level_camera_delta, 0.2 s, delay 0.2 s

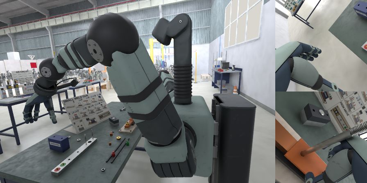R -65 444 1202, 0 100 0, -95 0 32, 40, tips 13 4 96, 13 77 100, 6 37 55, -9 36 49. L -346 178 483, 0 100 0, 95 0 -32, 81, tips 13 10 103, 18 -89 104, 3 -89 105, -11 -90 102. Base. Camera 518, -1 19 98, 100 6 0

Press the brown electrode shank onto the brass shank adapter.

R499411497500500500496t500503496i500497496m500500507r501498507 L500500500
